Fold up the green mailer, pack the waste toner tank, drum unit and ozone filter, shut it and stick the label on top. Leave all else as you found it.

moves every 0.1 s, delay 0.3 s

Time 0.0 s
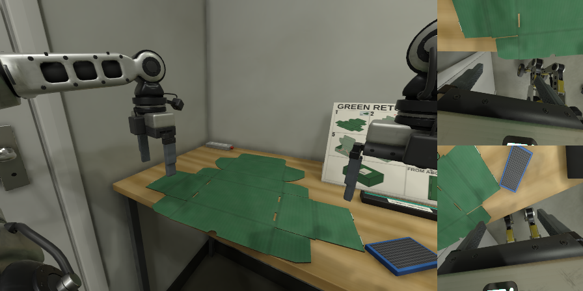C516 R568541303500600500573500432110e588499235 L465541345500600500574500432110e412499298 E543517

hold
R500499500 L500499500
R500495500e500495500 L500495500e500495500
R500490500e500490500 L500490500e500490500
R500486500e500485500 L500486500e500485500
R500482500e500482500 L500482500e500482500
R500478500e499480500 L500478500e500479500
R500475500e498479500 L500475500e501478500
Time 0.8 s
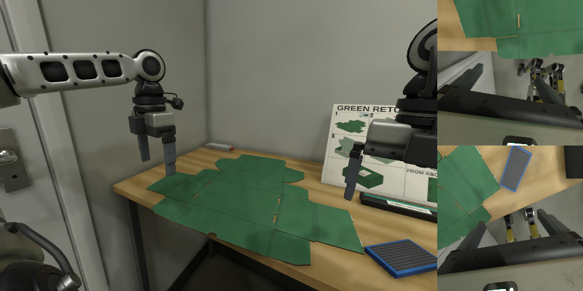C516 R568541303500600500573500432110e588499235 L465541345500600500574500432110e412499298 E543517

R500477500e499479500 L500477500e501479500
R500479500e500480500 L500479500e500480500
R500480500e500480500 L500480500e500480500
R500481500e500480500 L500481500e500480500
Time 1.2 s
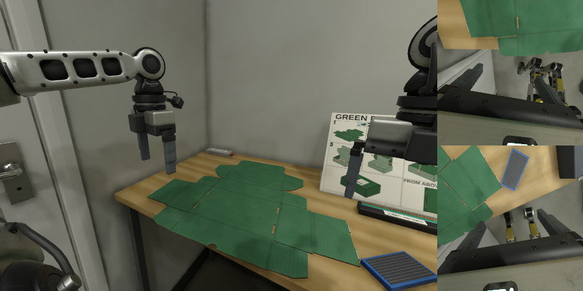C516 R569540303500600500573500432110e588499235 L466540345500600500573500432110e413498297 E543517

R500481500e500480500 L500481500e500480500
R500480500e500480500 L500480500e500480500
R500480500e500480500 L500480500e500480500
R500480500e500480500 L500480500e500480500
